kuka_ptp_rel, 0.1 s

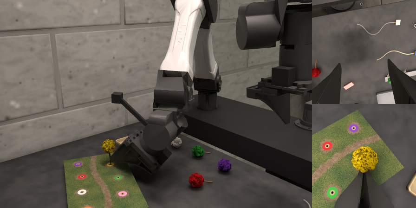R joints 29 35 109 31 130 -92, 463 -239 37, 37 -53 -76, -86 -51 -7, 3. L joints 36 13 88 83 92 33, 274 121 187, -3 7 -100, 7 100 7, 75. Camera 802 340 390, -60 -74 -31, -77 63 -1

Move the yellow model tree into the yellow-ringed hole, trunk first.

R: PTP_REL {A1 0.00, A2 0.00, A3 0.00, A4 0.00, A5 0.00, A6 -0.60}
R: GRIP(2.5)
